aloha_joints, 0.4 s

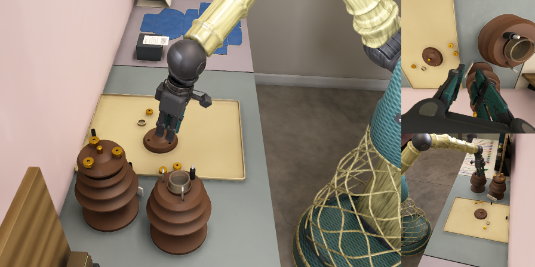R joints 140 13 19 84 -38 -58 -105, 878 -239 1089, 14 -16 -98, 76 65 0, 24. Torso joints 602. Base. Camera 1189 420 1765, -39 -62 -69, -87 49 5
[2.435, 0.231, 0.325, 1.460, -0.667, -1.009, -1.831, 0.21, 0.602, 0.000, 0.000, 0.000]

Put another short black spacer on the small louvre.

[2.382, 0.164, 0.180, 1.335, -0.517, -1.101, -1.420, 0.24, 0.602, 0.000, 0.000, 0.000]
